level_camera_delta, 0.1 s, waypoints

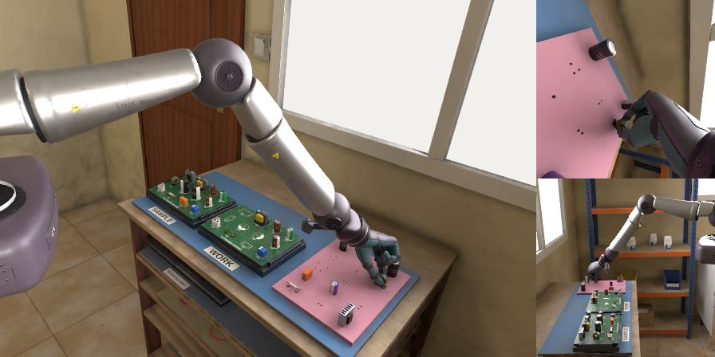R 294 562 644, 38 86 -34, 67 0 74, 0, tips 16 36 124, 16 56 126, 7 44 71, -10 40 63, -21 39 57. Camera 1407, 3 45 89, 100 -6 0

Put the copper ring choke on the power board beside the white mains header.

R492461504500488500500t501510497i502488496m500500496r500500496l501501498
